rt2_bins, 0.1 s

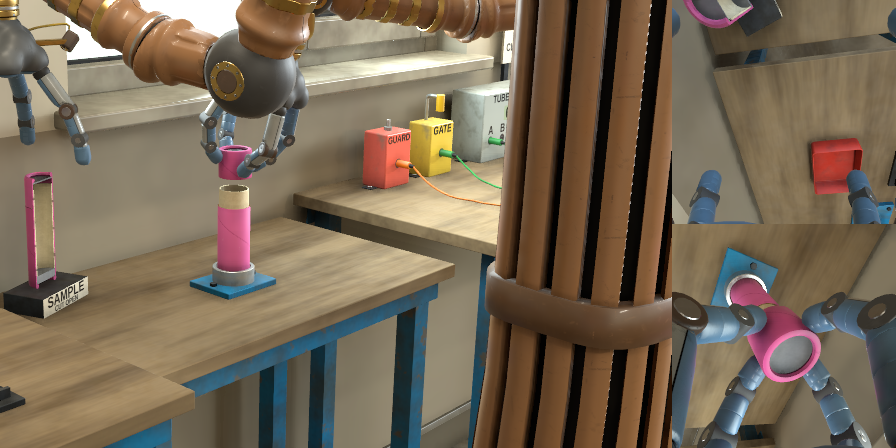R 554 17 218, 33 19 -93, 92 -30 26, 48, tips 0 -33 178, 34 0 177, 0 34 178, -34 0 178. L 644 367 261, 0 0 -100, -76 -65 0, 195, tips 0 110 179, 110 0 179, 0 -110 179, -110 0 179. Camera -713 1160 602, 65 -71 -28, -73 -68 3

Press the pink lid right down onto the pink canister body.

0 131 125 127 128 129 126 211 128 128 128 129 129 129 129 129 129 129 127 127 128 128 128 128 128 128 0 128 128 128 128 128 128 128 128 128 128 128 128
